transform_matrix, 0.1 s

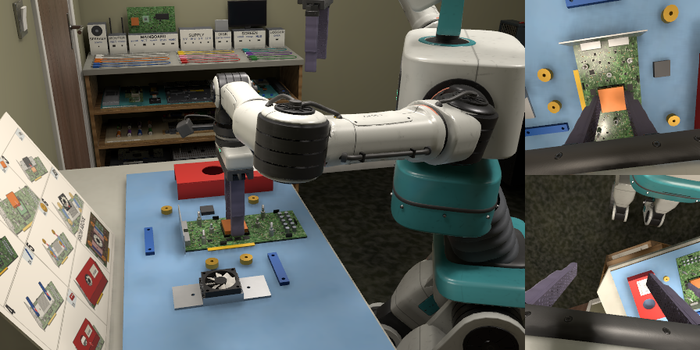R 339 -155 1126, 0 0 -100, 0 100 0, 128. L 422 209 885, 0 0 -100, 48 -88 0, 43. Base. Camera 137 1061 1393, 24 -88 -41, -97 -26 0
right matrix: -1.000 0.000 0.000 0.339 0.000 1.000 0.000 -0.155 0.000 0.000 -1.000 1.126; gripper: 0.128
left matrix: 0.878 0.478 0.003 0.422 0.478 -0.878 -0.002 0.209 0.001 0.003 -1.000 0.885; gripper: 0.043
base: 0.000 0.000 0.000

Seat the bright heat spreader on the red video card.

left matrix: 0.879 0.477 0.003 0.422 0.477 -0.879 -0.002 0.209 0.001 0.003 -1.000 0.883; gripper: 0.031
